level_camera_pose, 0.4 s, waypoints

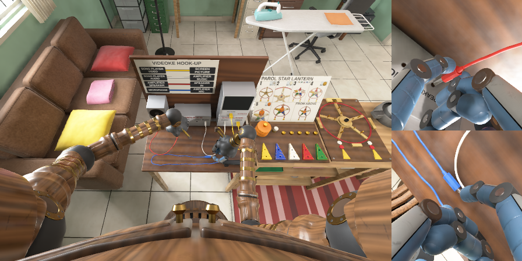R 116 951 380, -45 89 0, 89 45 0, 0, tips 0 23 145, 20 0 179, 0 -24 103, -20 0 179. L -108 940 545, -1 95 31, -1 31 -95, 0, tips 0 -22 144, 15 -1 181, 0 24 103, -14 -1 182. Base. Head 0 60. Camera 1008, 0 87 49, 100 0 0
R529738345455589500589545500000t500500500i500500500m500500500r500500500 L473735386499595531499531405000t500500500i500500500m500500500r500500500 B500500500 E500500

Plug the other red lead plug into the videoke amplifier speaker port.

Rt500506491m500499508 L473735389500595531498531405000t500494492i490500495m500501508r510500495 E501500
